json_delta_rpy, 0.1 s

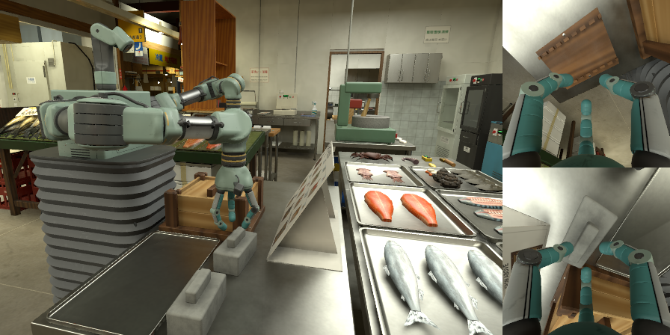R 534 -214 109, 0 1 -100, -99 11 0, 44, tips 0 -30 146, 26 15 147, -26 15 146. L 374 313 221, 0 0 -100, -1 -100 0, 45, tips 0 30 147, 26 -15 147, -26 -15 146. Base. Camera 743 -902 427, -23 94 -24, 97 24 1

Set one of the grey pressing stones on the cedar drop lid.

{"left": {"position": {"x": -0.2, "y": 0.3, "z": 0.0}, "grip": 0.32}}
